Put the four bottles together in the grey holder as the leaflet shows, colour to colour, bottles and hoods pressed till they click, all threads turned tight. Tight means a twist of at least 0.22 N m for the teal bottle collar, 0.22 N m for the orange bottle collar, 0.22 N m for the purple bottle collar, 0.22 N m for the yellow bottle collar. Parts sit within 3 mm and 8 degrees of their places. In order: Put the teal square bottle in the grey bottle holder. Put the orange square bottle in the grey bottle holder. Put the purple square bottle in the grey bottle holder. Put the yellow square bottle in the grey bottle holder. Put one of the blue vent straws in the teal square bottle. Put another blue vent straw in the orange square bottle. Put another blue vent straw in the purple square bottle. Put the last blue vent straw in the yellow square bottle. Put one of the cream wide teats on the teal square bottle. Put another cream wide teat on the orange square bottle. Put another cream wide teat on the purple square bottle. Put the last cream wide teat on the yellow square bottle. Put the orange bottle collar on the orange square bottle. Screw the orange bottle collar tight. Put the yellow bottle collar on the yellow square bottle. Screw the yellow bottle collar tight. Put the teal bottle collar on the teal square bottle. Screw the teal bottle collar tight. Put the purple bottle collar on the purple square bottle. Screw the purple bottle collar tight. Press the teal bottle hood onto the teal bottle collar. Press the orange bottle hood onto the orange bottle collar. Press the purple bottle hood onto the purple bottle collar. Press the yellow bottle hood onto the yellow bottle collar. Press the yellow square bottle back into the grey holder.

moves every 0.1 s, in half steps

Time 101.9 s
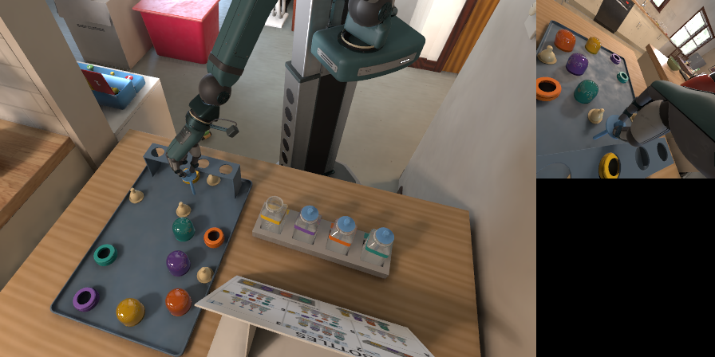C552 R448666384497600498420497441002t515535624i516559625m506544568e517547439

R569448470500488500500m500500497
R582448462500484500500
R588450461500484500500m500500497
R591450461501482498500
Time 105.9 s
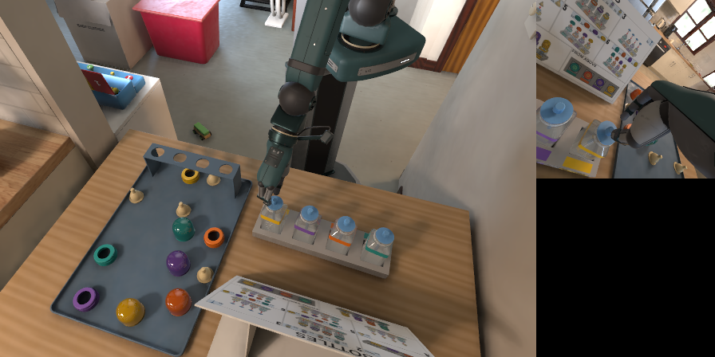C552 R503656357500600496447497415011t515529624i515565625m506543573e542535432

R451506458500504500500
R438520449500504500500
R431528445499504502500
R428530442499504502500
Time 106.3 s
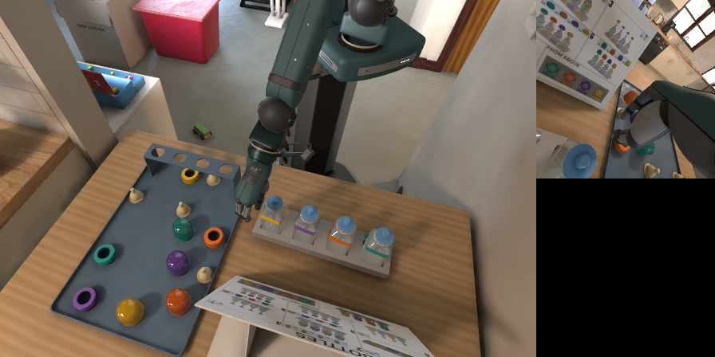C552 R490660347499600497445497417012t515528625i515566625m507544574e536544425

R428532442499504502500
R428532442499504502500
R425532443499504502500
R427532444
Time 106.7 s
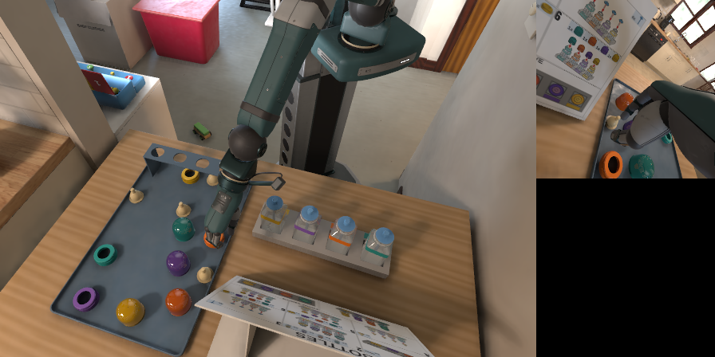C552 R474667334499600498442498418012t515528625i515566625m507544574e527559417

R433532449499502502500
R447532458499502502500
R468534473
R485534487
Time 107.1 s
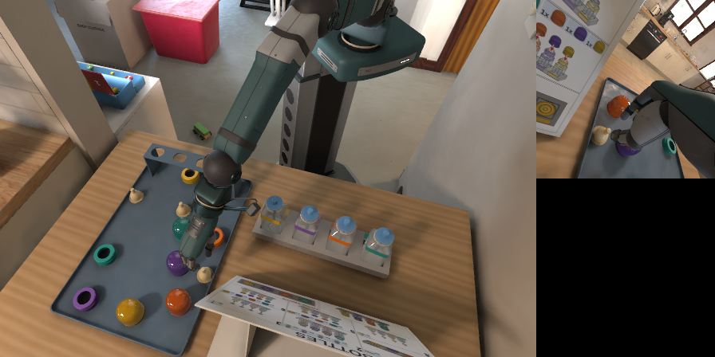C552 R463674324499600498441498419012t515528625i515566625m507544574e522576412

R493522495
hold
R499500502
hold
